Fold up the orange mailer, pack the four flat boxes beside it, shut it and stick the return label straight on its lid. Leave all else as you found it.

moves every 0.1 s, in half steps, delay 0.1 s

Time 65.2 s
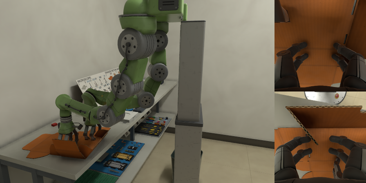C514 R429641545500600500473500404044t519470632i518530631m482530631r482470631e505586553 L400643520499600501476500403070t518543645i518456645m482457645r482542645e465582479

R504492551500538500500t500500499 L514498495
R503496541500542500500 L533488491i500484500
R495500527501538499500 L551488485i500503500
R489504518503534500500 L557498482i500515500r500499499
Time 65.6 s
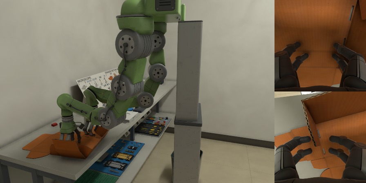C514 R429641553500600499449500414044t519470631i518530631m482530631r482470631e506587554 L405642519500600500476500403087t518543645i518440646m482457645r482545647e470584476

R485506516501534501500 L550516483500500500500i500517500
R484506518501534501500 L530528491
R484508521500534500500 L513538496r500499499
R487508539499532501500 L510544496i500505500
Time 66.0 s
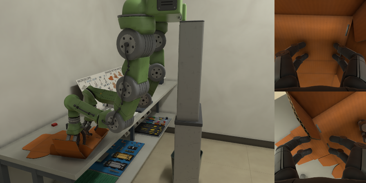C514 R426642557500600500429500429044t519470631i518530631m482530631r482470631e502586555 L412643517498600501476500403074t518543645i518454644m482457645r482545645e475586473

R492506565497528506500 L510544493i500505501
R499504583497524508500 Lr500496501
R504502595498520510500 Li500505502m500498501r500495501
R507500598498520510500 Lr500494501
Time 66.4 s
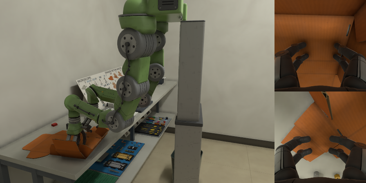C514 R426642573494600498418494444044t519470631i518530631m482530631r482470631e504587558 L412643518498600501476500403074t518545645i518455644m482458644r482547644e475586473

R509500598497520511500 Lt501497501i500506502r500493501
R508504585498518510500 Lr500492501
R505514569498516507500 Li500507503r500492502
R500524541500510503500 Lt501496502m500497502r500491502
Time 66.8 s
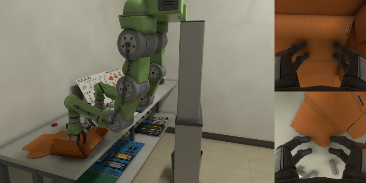C514 R428643592487599496412486455044t519470631i518530631m482530631r482470631e505587561 L412643518498600501476500403074t518545645i518455644m482458645r482547644e475586473

R497530517501504501500 Lr500490502
R496524501 Li500507502m500496501r500489501
R496512496 Lt501495501i500508502r500489501
R496508490 Lm500496501r500488501
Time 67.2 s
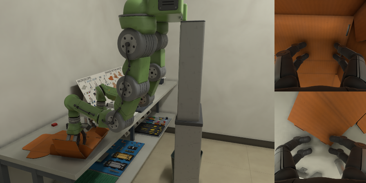C514 R428647594486599497411486457044t519470630i518530631m482530631r482470631e505587562 L412643518498600501476500403073t518544646i518455645m482458646r482546645e475586473

R495508486 Lt501495500i500509502
R494508481 Lm500495500r500488500
R492506480 Li500510502r500487500
R495506483
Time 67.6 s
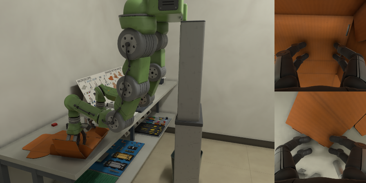C514 R427647592486599498411486456045t518469630i518530631m482530631r482470631e505587561 L412643518498600501476500403073t519543646i518455645m482457646r482546645e475586473

Li500511502r500486500
R499506487t500503501 Lt500495500r500485500
R499504487 Li500511502
R499502487t500504501 Lr500484500
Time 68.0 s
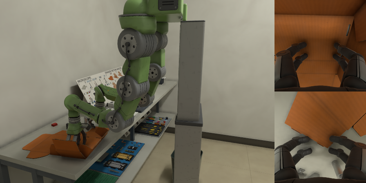C514 R427646591486599498411486456047t518467631i518530631m482530631r482470631e505587561 L412643518499600501476500403073t519544646i518455645m482455645r482546645e475586473

R499500490 Li500512502m500499501r500483500
R499498490t500505500 Lt500494500
R498494489t500505499 Lm500500501r500483500
R498488489t500506498 Lt500494499m500501500r500483499
